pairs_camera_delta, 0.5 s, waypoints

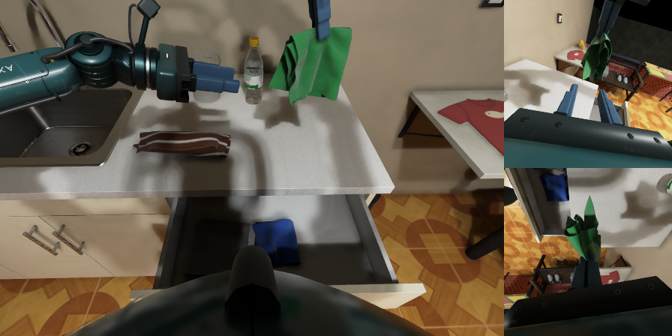R 113 -228 391, 31 57 77, -28 -72 64, 3. L -40 -159 430, 94 1 34, 23 72 -66, 38. Base. Head 0 48. Camera 1403, 0 -67 -74

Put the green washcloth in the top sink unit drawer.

R: position x=+0 y=+0 z=+0 rotation rx=+0.0 ry=+0.0 rz=+0.1 grip=+1 | L: position x=+39 y=-12 z=+29 rotation rx=+0.9 ry=+8.1 rz=+3.0 grip=-6 | head pan=+0.0 tilt=-0.1
